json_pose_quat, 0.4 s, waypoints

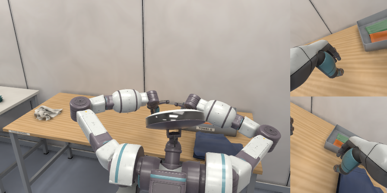R 792 -36 941, 4 10 -99, 99 -13 3, 36, tips 21 30 153, 30 86 154, 6 86 154. L 808 190 942, 6 -6 -100, -95 -31 -4, 37, tips 22 -29 154, 30 -86 155, 6 -87 155. Base. Camera -750 -89 1799, 90 20 -40, 21 -98 -2
{"right": {"position": [0.792, -0.036, 0.941], "rotation": [0.023, -0.752, -0.657, -0.048], "gripper": 0.036, "thumb": [0.021, 0.030, 0.153], "index": [0.030, 0.086, 0.154], "middle": [0.006, 0.086, 0.154]}, "left": {"position": [0.808, 0.190, 0.942], "rotation": [0.008, 0.807, -0.589, 0.043], "gripper": 0.037, "thumb": [0.022, -0.029, 0.154], "index": [0.030, -0.086, 0.155], "middle": [0.006, -0.087, 0.155]}, "base": [0.000, 0.000, 0.000]}

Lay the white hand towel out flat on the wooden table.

{"right": {"thumb": [0.022, 0.029, 0.153]}, "left": {"position": [0.807, 0.190, 0.942], "index": [0.030, -0.087, 0.155]}, "base": [0.028, 0.064, 0.018]}
